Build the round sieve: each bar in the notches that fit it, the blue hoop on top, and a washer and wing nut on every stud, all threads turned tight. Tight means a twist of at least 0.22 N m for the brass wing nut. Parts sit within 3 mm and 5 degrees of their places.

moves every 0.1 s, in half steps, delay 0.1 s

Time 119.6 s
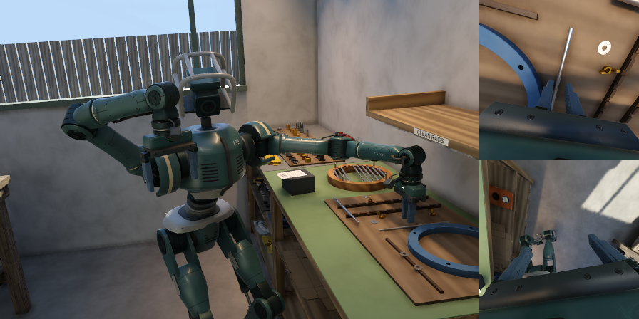C516 R453584478500600499420500440110e388547512 L628652543500600500488500599022e587604605

L500526498
L500522500
L500514500
L500504500
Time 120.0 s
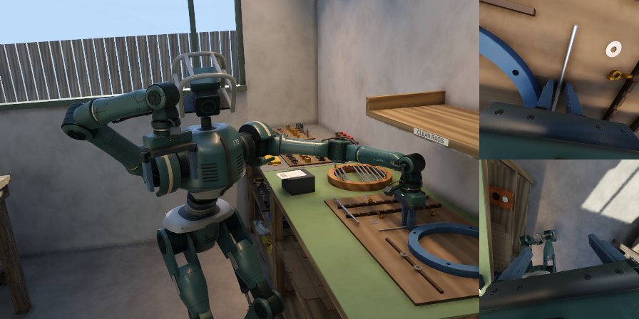C516 R453584478500600499420500440110e388547512 L628658542500600500488500599022e587606604

L500504500500500500478
hold
hold
hold
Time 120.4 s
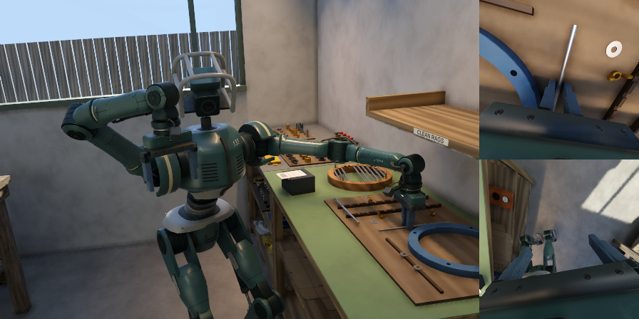C516 R453584478501600499420500440110e388547512 L628658543500600501488499599012e587606604

hold
hold
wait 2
L498484502498498500500
L497466510498496500500
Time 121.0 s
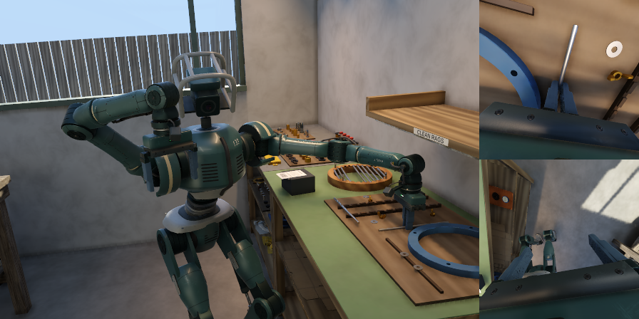C516 R453584478500600499420500440110e388547512 L628658542500600501488499599007e587606604

L490456537500488500500
L482464565502478500500
L477476588500470500500
L476484600500466502500
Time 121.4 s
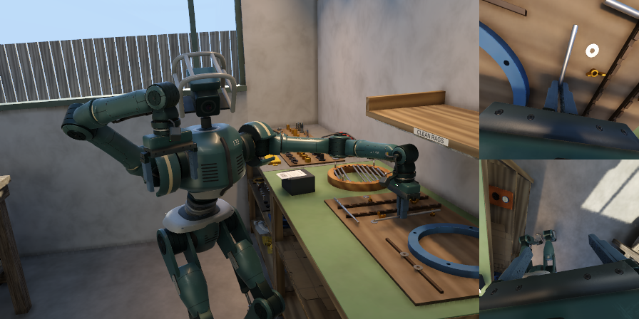C516 R453584478500600499420500440110e388547512 L625650551501600500477500597007e590605614

L477490606502464502500
L477492608502462502500
L479496610502462502500
L483496607502464500500
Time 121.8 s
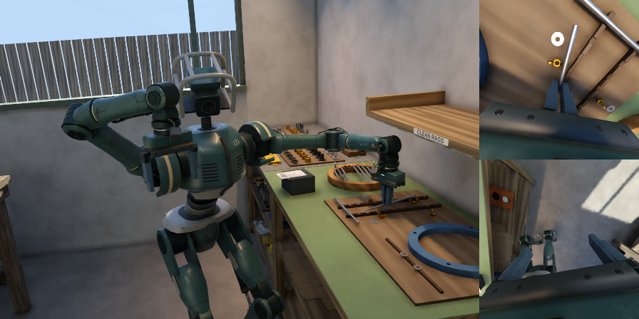C516 R453584478500600499420500440110e388547512 L620648573500600501453499588007e590604637

L487496607502464500500
L489494607500464500500
L491496609500464500500
L493496611502464500500
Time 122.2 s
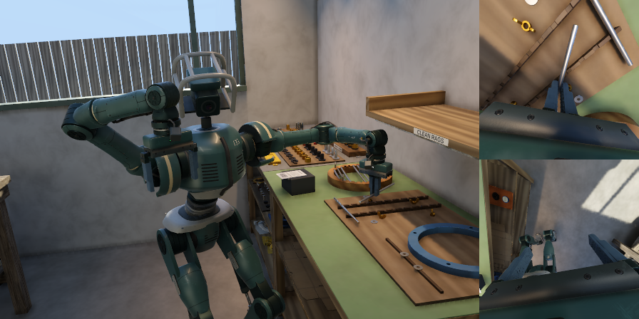C516 R453584478500600499420500440110e388547512 L617648595500600501432499573007e584602658

L495496611502464500500
L499494608502464500500
L501496608502464500500e448486567
L503496608502464500500
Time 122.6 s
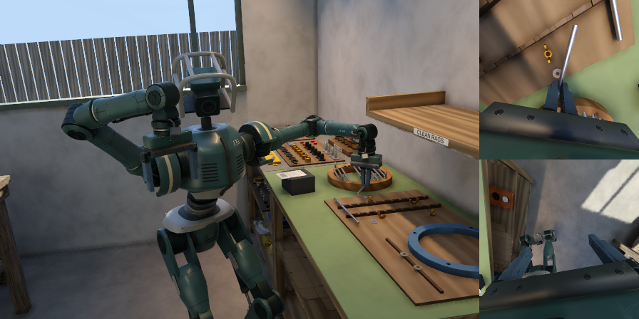C516 R453584478500600499420500440110e388547512 L615647618500600502415499553007e574597676

L507496608502464500500
L509494608502464498500
L511496608502464498500
L513496607502464498500
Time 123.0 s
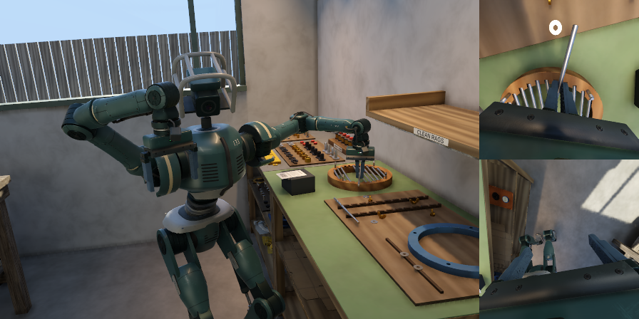C516 R453584478500600499420500440110e388547512 L616646640500600503404499529007e562594687

L514496599502468500500
L513498585502472498500
L509508556502480498500e483502511
L506518530
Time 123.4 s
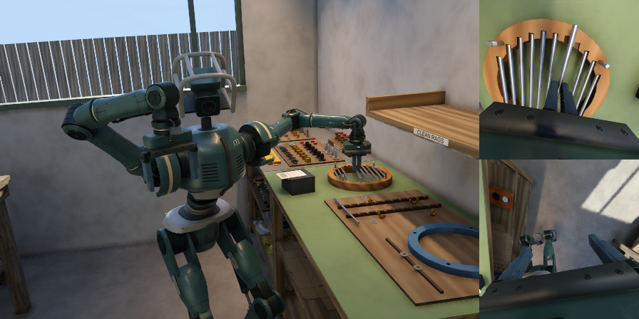C516 R453584478500600499420500440110e388547512 L618646659500600504400500507007e553591693

L503516510500498500500
hold
hold
hold
hold
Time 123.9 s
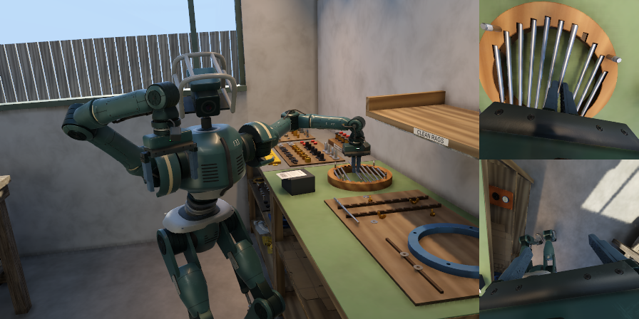C516 R453584478500600499420500440110e388548512 L619648662500600504400500505007e552592694

L500510500500498502500
L498520500
L498520498
L498514496498500500500
L500510496496500500500
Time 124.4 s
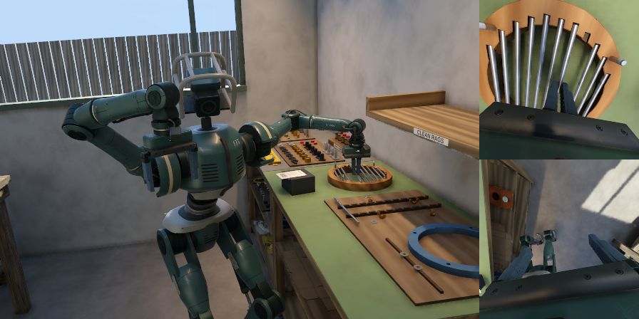C516 R453584478500600499420500440110e388548512 L619651661499600504400499504007e553592693

L500510498494500500500
L500506500
hold
hold
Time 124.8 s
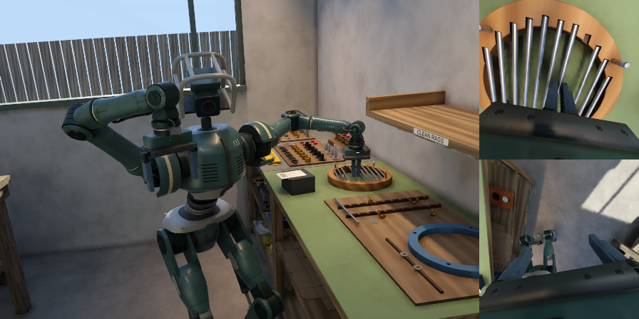C516 R453584478500600499420500440110e388548512 L619653661499600500400499504007e552593694

hold
hold
L500502500500500500510
L500502500500500500505
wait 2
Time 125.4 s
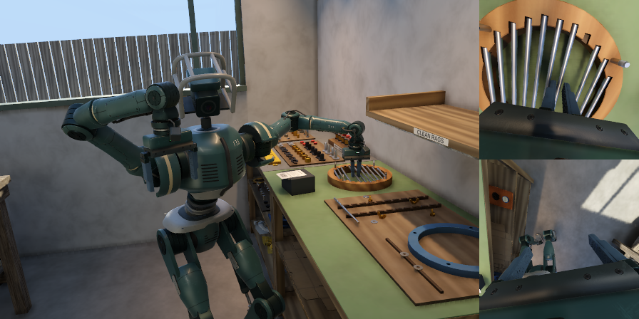C516 R453584478500600499420500440110e388548512 L618654661499600500400499504012e552593694

hold
hold
L500484500
L498470498
L493470484500498500500
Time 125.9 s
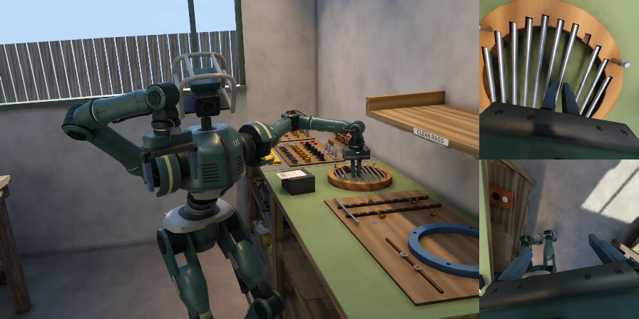C516 R453584478500600499420500440110e388548512 L619653661499600500400499504012e552592694

L486480465
L478492439500496500500
L469498418500496500510e519508489
L464500406498494500500e523514487
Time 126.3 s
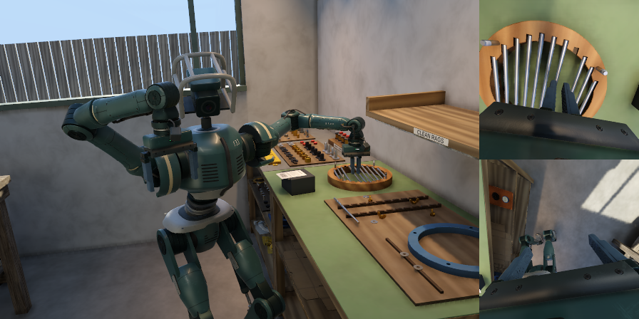C516 R453584478500600499420500440110e388548512 L616648654499600500400499503012e553592693

L462500402498494500500
L462502400500494500500
L462502398500494502500
L462502400
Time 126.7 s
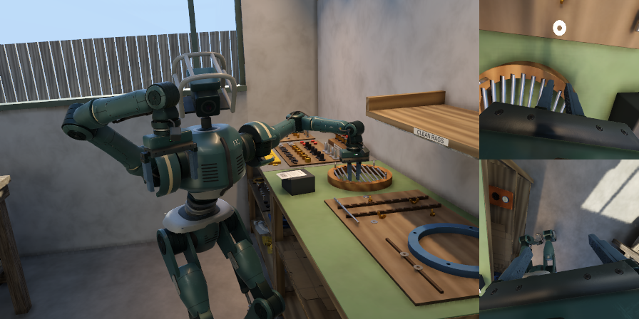C516 R453584478500600499420500440110e388547512 L609648634500600500400500499022e559594689

L462500402498496500500
L462502400498494500500
L460502398500494500500
L460502400500494500500
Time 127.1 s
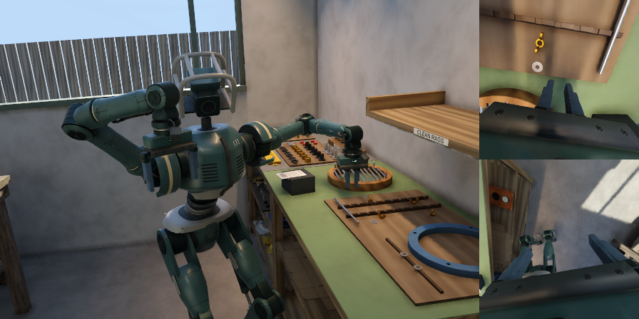C516 R453584478500600499420500440110e388547512 L601648613500600500400500495022e569596680

L460502400500494500500
L462502400498494500500
L462502402498494500500
L464502410500494500500e539514419
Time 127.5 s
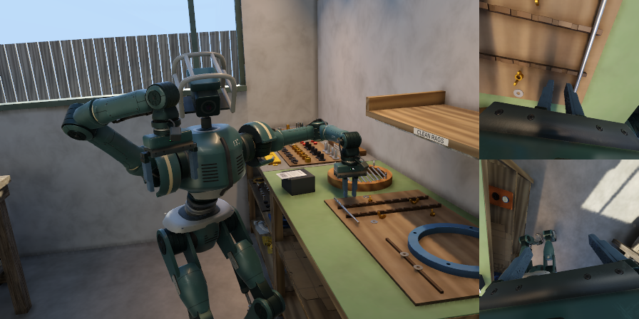C516 R453584478500600499420500440110e388547512 L594649592500600500400500491022e581600665

L469502422500496500500
L478500441
L486500461500498500500
L493500480
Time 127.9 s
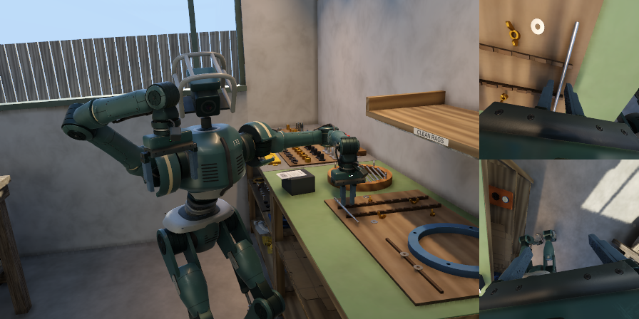C516 R453584478500600499420500440110e388547512 L588649576500600500401500488022e587603650

hold
hold
hold
hold
L502514502498500502500
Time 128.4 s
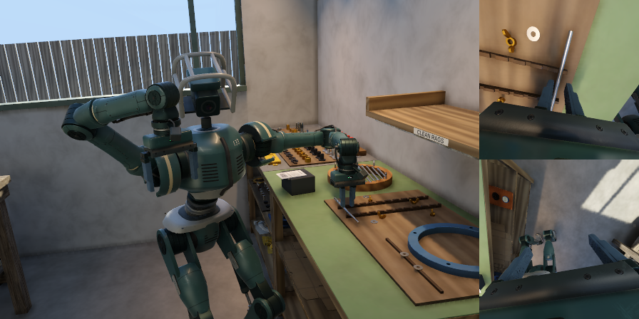C516 R453584478500600499420500440110e388547512 L587649574501600501401501487022e588603647

L504526504
L504532504
L500526502
L500516500
